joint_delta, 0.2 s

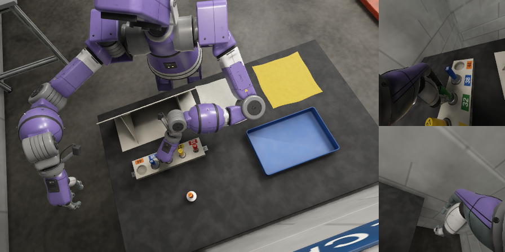R joints 100 49 -52 88 -119 87 -151, 601 -280 324, 0 0 -100, 100 0 0, 20, tips 15 22 124, 15 72 126, 7 43 74, -10 40 66. L joints 73 28 -75 119 30 -77 51, 422 -35 85, 0 -1 -100, -85 53 -1, 5, tips 15 -34 124, 15 -62 125, 7 -45 63, -10 -43 55. Torso joints 476. Base. Camera 698 154 1092, -38 -8 -92, 3 99 -10

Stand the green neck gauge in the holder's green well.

R500500500500500500500499t500500500i500500500m500500500r500500499 L495501497496493506499495t503475489i505526489m500500500r500500500 B500500500
